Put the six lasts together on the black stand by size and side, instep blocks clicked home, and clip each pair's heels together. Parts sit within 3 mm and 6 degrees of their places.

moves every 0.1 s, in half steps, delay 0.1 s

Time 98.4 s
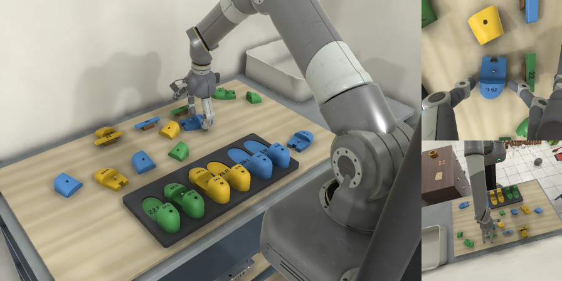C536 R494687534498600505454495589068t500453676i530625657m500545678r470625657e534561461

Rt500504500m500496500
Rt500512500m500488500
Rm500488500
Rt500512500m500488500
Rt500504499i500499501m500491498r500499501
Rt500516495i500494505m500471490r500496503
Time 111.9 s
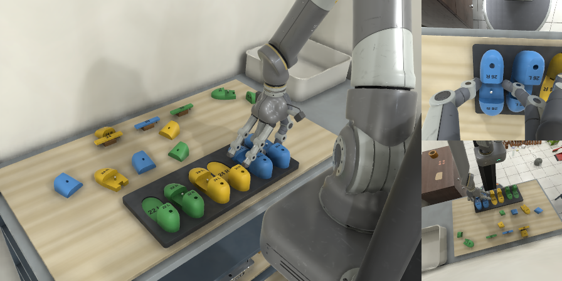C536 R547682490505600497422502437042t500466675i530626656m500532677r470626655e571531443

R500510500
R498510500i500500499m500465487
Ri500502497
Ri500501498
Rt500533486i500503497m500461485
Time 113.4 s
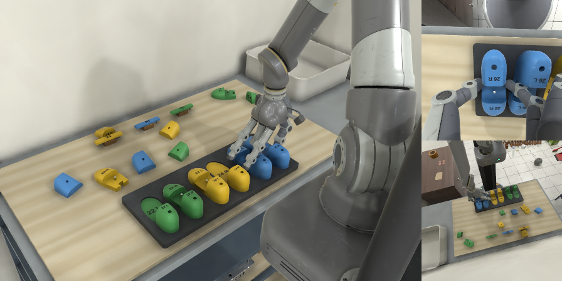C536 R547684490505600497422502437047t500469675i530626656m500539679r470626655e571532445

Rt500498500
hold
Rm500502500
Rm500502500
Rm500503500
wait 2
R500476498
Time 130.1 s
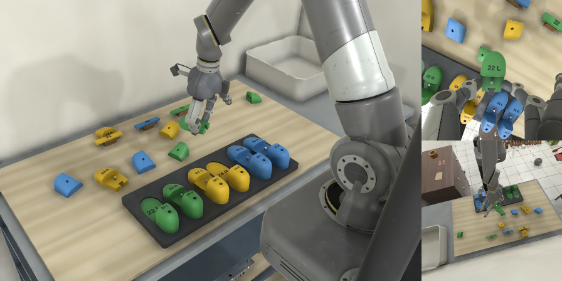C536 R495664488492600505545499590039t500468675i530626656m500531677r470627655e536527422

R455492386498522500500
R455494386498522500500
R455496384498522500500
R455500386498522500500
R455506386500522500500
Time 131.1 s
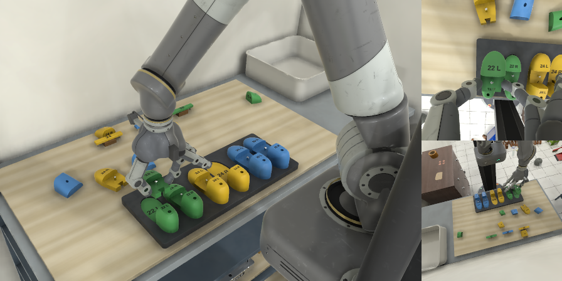C536 R472668428495600507576499565039t500468675i530626656m500531677r470627655e529522393

R500554500
R502530500
hold
hold
hold
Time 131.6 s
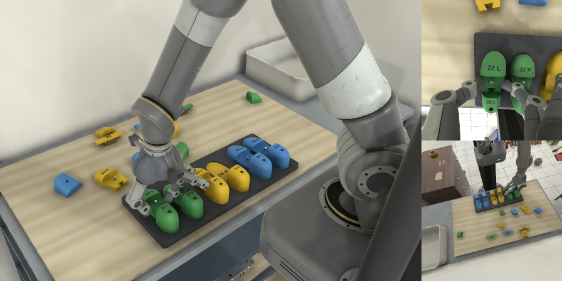C536 R472680427495600506577500564039t500468675i530626656m500531677r470627655e520527396

hold
R502500498502500502500
R505502495504500503500
R505506495
R502510498
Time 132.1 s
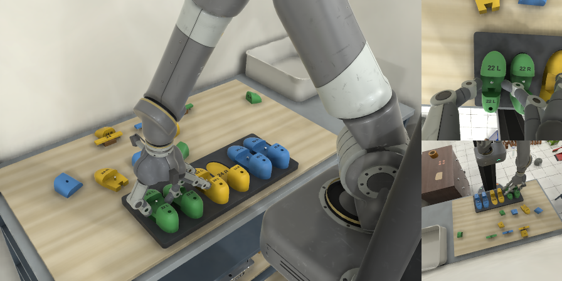C536 R472681427494600508577500564039t500468675i530626656m500531677r470627655e520527395

R500512500
R500510500
R500508500
R502510500
Rm500466487r500502498
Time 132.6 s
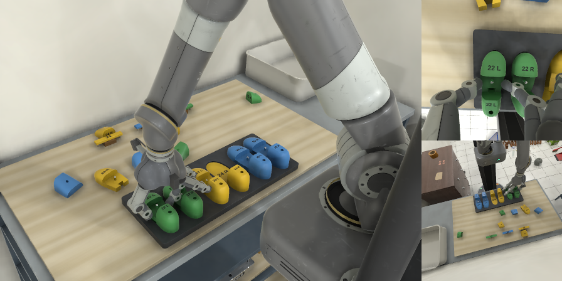C536 R472683426494599508577500564039t500468675i530626656m500531677r470626655e518528396

R502502500500500502500r500504496
hold
Rt500531486m500461485
Rt500530487m500459484
R502500502500500500500m500466488
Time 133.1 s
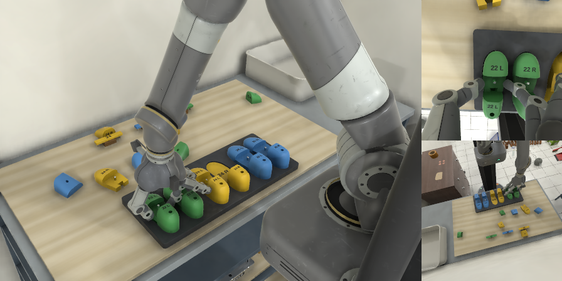C536 R472684426493599508577500564039t500473674i530626656m500535679r470628654e518529396

hold
Rt500524490m500472491r500498502
Rt500508498m500488498r500499501
R504502503t500498500m500499500r500499501
Rt500497500m500501500
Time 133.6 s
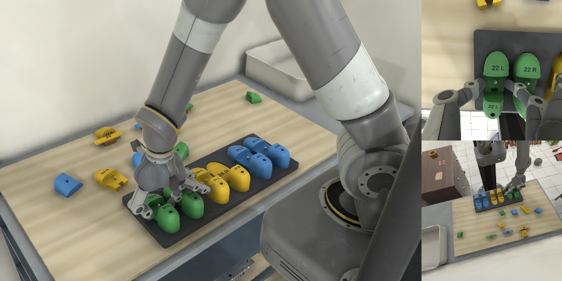C536 R472684426493599508577500564040t500474674i530626656m500537679r470628654e518529396

Rt500496500m500502500
Rt500497500m500503500
Rr500501499
Rm500503500
hold
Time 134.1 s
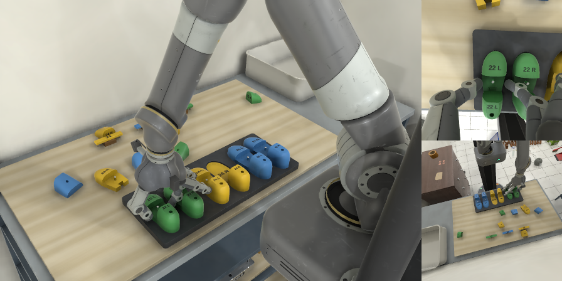C536 R472684426494599508577500564047t500468674i530626656m500539679r470627655e517529396

hold
Rm500502500r500502498
hold
Rm500502500
R500496500t500494500m500505500
R500476500t500491501i500499501r500500499
R500450500500498500500m500502499r500499500
R495434507500478500500t500494501m500497499r500498502
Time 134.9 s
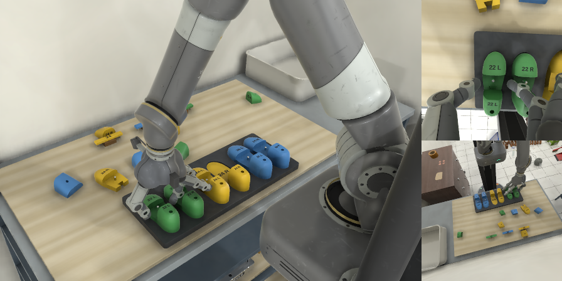C536 R472681427493599508577500564058t500463675i530626656m500544679r470627654e519528395

R487434514500454500500m500496500r500498502
R479454523498434500500
R474478528498418498500r500498502
R472494529500412498500t500499500m500499500
R472498527500412500500
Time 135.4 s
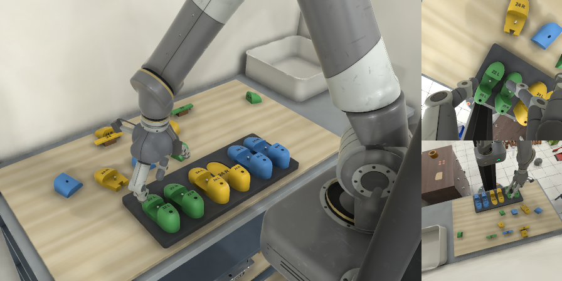C536 R467669432491600503531500595059t500459675i530625656m500541678r470625656e530523400

R474500528500412500500
R472504529500410500500
R470506531498406500500
R469508533498402500500
R469510533500400500500
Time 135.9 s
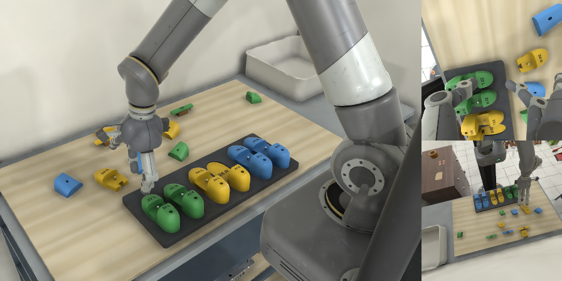C536 R459669439492600495446500584059t500458675i530625656m500541678r470625657e528527415

R470512531500400500500
R468512531500400500500
R467512532500400502500
R468514531502398502500
R470516531502400500500
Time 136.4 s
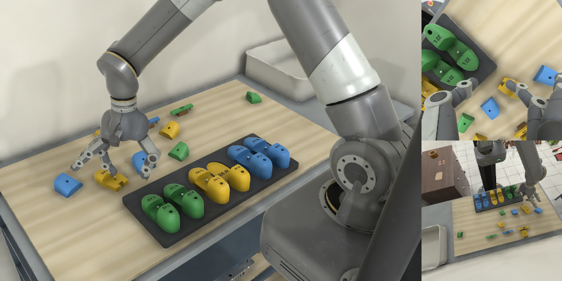C536 R451673448500600490400500504059t500458675i530625656m500541678r470625657e523538431

R470514529502402500500
R470514527500410500500
R475512524500422500500
R480510519502438502500
R488508512502458502500
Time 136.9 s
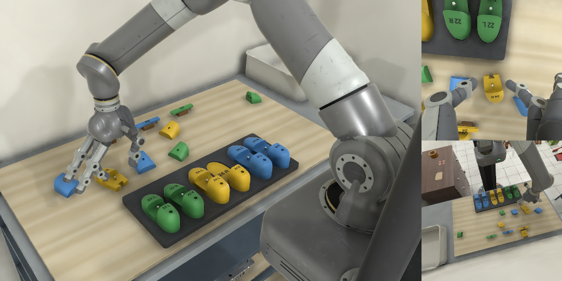C536 R443676455507600494431500428059t500458675i530625656m500541678r470625657e517550440

R495504507500480500500
R498500502
hold
hold
hold
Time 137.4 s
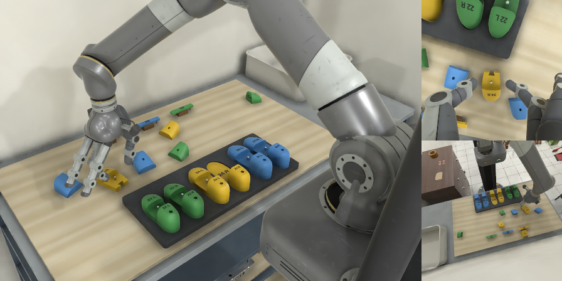C536 R442677456507600495442500419059t500458675i530625656m500541678r470625657e516552441

R500526500
R502552500
R500558500
R500542502e491524513
R500522500e498514510
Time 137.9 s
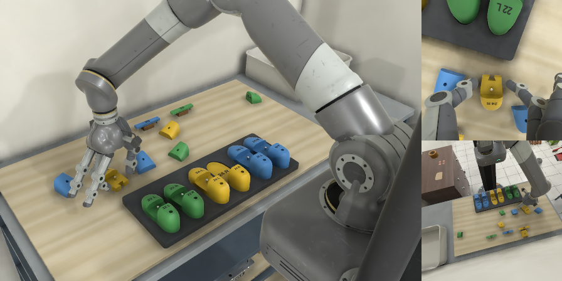C536 R442687456508600494441500419059t500458675i530625656m500541678r470625657e513557443

hold
hold
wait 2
Rt500504501m500496500
Rt500511501m500488500
Rt500512500m500488500
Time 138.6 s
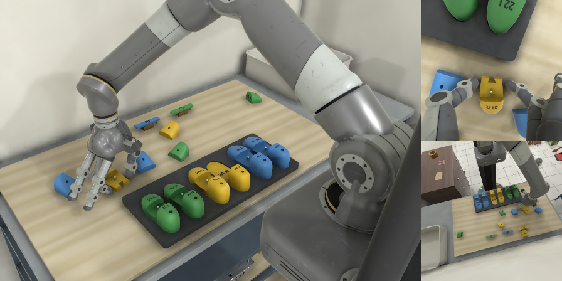C536 R442689456507600495441500419056t500460676i530625656m500539678r470625657e513559444

Rt500512500m500488500
Rt500506498i500498502m500490497r500499501
Rt500519493i500493506m500469488r500494505
Rt500532486i500493506m500451475r500493506
Rt500536484i500492506m500448472r500493506
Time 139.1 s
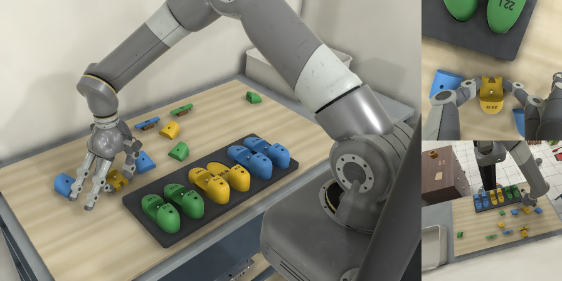C536 R442689456507600495441500419041t500467676i530621660m500531678r470622659e513559444

Rt500537484i500492506m500447472r500492506
Ri500492506r500492506
Ri500492505r500492506
Ri500492505r500492505
Ri500492505r500492505
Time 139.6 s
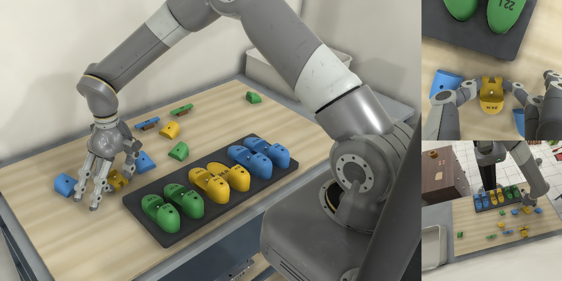C536 R442689456507600495441500419040t500468675i530609668m500531678r470611668e513559444

Ri500508495r500509493
Ri500518487r500518486
Ri500519486r500518486
Ri500512490r500511491
hold
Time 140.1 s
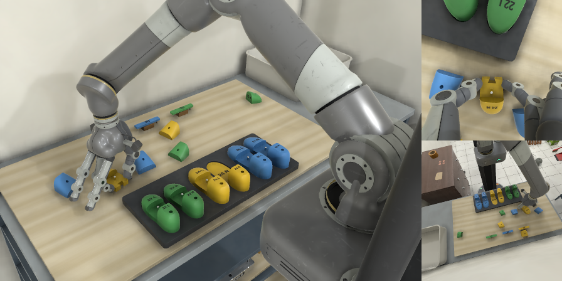C536 R442689456507600495441500419040t500468675i530623658m500531678r470623658e513559444

Rr500502498
hold
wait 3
R502474500
R508448501
R536432503500504500500
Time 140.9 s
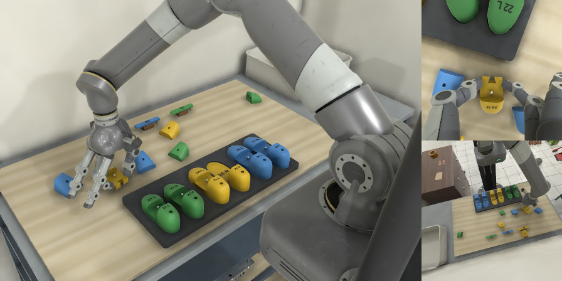C536 R442685457507600495441500419040t500468675i530624658m500531678r470626655e514557444

R566432504500506500500
R592438509500508500500
R608446510500510500500
R616456510498512500500
R620464511498512498500
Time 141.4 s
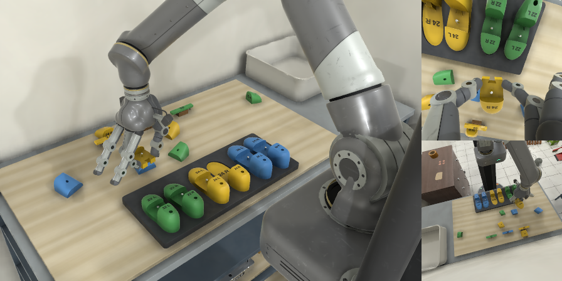C536 R464668459506600495436500423040t500468675i530624658m500531678r470626655e531539439

R622472513498512498500
R622476511498512498500
R624482511500512498500
R622492511500510498500
R618510510498510498500
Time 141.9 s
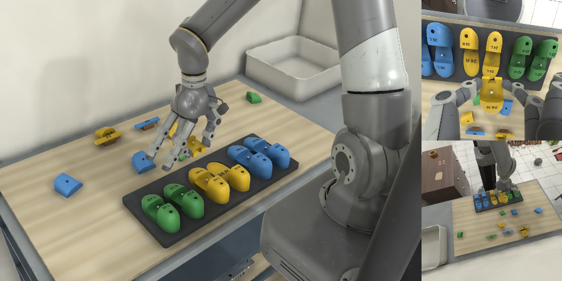C536 R498662462505600494428500431040t500468675i530624658m500531678r470626655e552525430

R608530510498510498500
R568556507
R528572503500504498500
R504570501
R498552498
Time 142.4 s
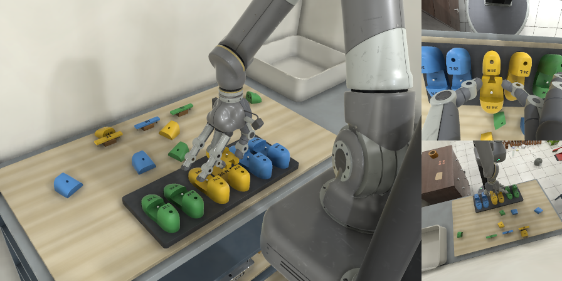C536 R517675464506600493423500436040t500468675i530624658m500531678r470626655e559525432

R498526498
hold
hold
hold
R500500500
R504502499504498503500
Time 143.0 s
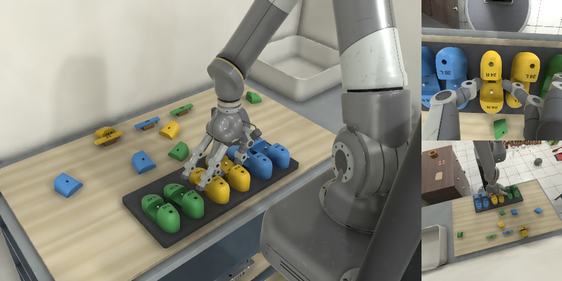C536 R516680464506600493423500436040t500468675i530624658m500531678r470626655e556529437

R509502496506498503500
R509502496
R504508499502500500500
R500512502
R500510500
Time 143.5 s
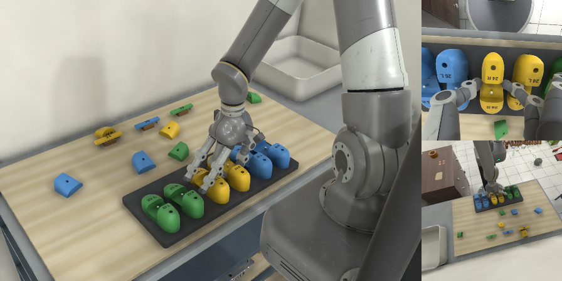C536 R518682463505600496424501435040t500468675i530624658m500531678r470626655e556528436

R500508500
R500508500
R500508500
hold
hold
